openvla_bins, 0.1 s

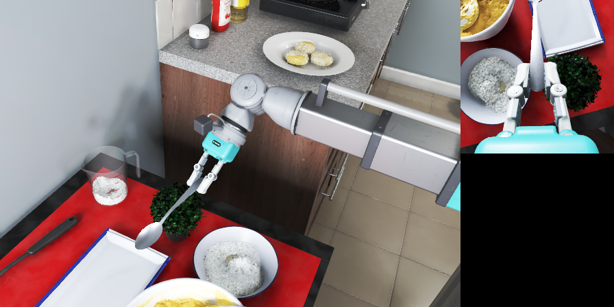R -60 57 788, -51 86 1, -77 -47 42, 13. Camera 766, 7 -76 -65

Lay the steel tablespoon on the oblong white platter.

106 132 126 133 126 120 0
